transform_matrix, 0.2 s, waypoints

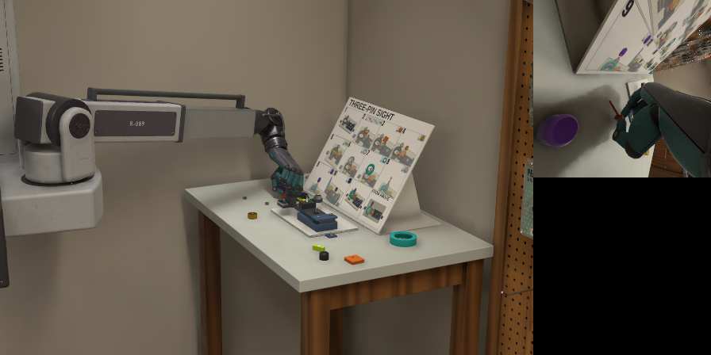R 673 248 10, -37 -26 -89, 57 -82 0, 0, tips 18 38 103, 20 56 103, 7 32 76, -8 29 69, -16 30 61. Base. Camera -84 -1946 733, 30 91 -28, 95 -31 0
matrix: 0.734 0.566 -0.375 0.673 0.504 -0.824 -0.257 0.248 -0.455 0.000 -0.891 0.010; gripper: 0.000; thumb: 0.018 0.038 0.103; index: 0.020 0.056 0.103; middle: 0.007 0.032 0.076; ring: -0.008 0.029 0.069; little: -0.016 0.030 0.061
base: 0.000 0.000 0.000

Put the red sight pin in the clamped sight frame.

matrix: 0.748 0.609 -0.265 0.673 0.572 -0.793 -0.209 0.239 -0.337 0.005 -0.941 0.030; thumb: 0.018 0.039 0.101; index: 0.020 0.052 0.101; middle: 0.006 0.032 0.074; ring: -0.008 0.029 0.066; little: -0.016 0.031 0.060
